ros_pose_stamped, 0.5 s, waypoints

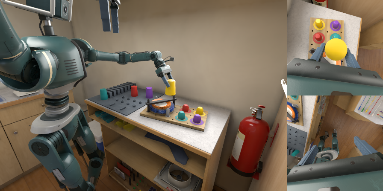R 360 -209 1374, 0 0 -100, 0 -100 0, 110. L 620 181 1069, 45 -36 -82, -61 -79 1, 59. Base. Camera 467 -693 1341, -2 93 -37, 100 2 -2
right_pose: {position: {x: 0.3603, y: -0.2092, z: 1.3742}, orientation: {x: 1.000, y: 0.000, z: 0.000, w: 0.000}}
right_gripper: {position: 0.1100}
left_pose: {position: {x: 0.6203, y: 0.1815, z: 1.0687}, orientation: {x: 0.902, y: -0.308, z: 0.284, w: 0.104}}
left_gripper: {position: 0.0587}
base: {forward: 0.0000, left: 0.0000, turn_left: 0.000}

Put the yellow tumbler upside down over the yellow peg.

right_pose: {position: {x: 0.3602, y: -0.2091, z: 1.3742}, orientation: {x: 1.000, y: 0.000, z: 0.000, w: 0.000}}
left_pose: {position: {x: 0.6516, y: 0.1733, z: 1.0198}, orientation: {x: 0.910, y: -0.283, z: 0.287, w: 0.093}}
left_gripper: {position: 0.0550}
base: {forward: 0.0001, left: 0.0000, turn_left: 0.000}
